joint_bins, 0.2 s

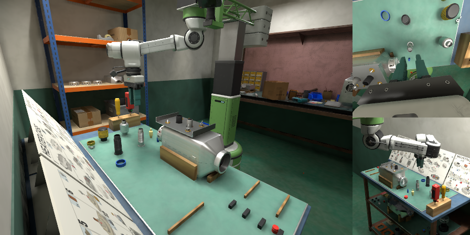R joints 48 80 -95 103 -101 87 53, 762 39 233, 0 0 -100, 4 -100 0, 26. Torso joints 508. Base. Camera 1144 731 407, -65 -70 -30, -74 68 2

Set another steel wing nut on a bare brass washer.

146 130 127 117 131 125 112 70 128 128 128 128
